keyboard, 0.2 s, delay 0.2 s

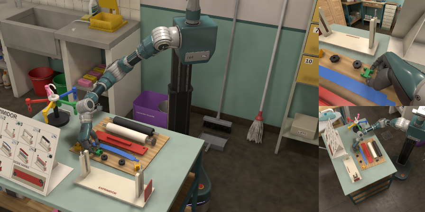R -290 1138 1324, 47 85 -21, -41 0 -91, 12, tips 15 28 124, 15 67 125, 6 43 70, -10 40 62, -21 40 55. Base. Camera 1171, 1 55 83, 100 -2 0

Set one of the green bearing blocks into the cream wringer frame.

> a1 r13 w1 x12 thumb 0 -1 0 index 0 2 1 middle 0 0 -2 ring 0 1 -1 little 0 1 -1
